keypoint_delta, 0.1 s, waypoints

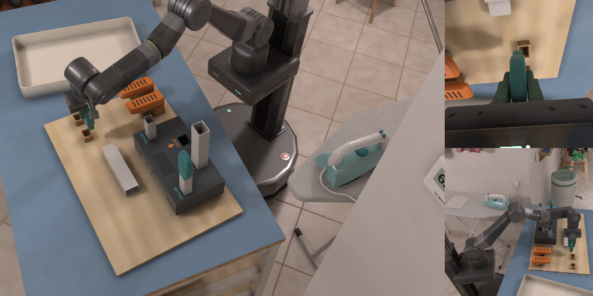R -358 1133 970, -14 97 22, -85 -1 -52, 22. Base. Camera 1278, 5 80 60, 100 -6 0

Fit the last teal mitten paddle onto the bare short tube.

R579450489484499491520501513 B500500500
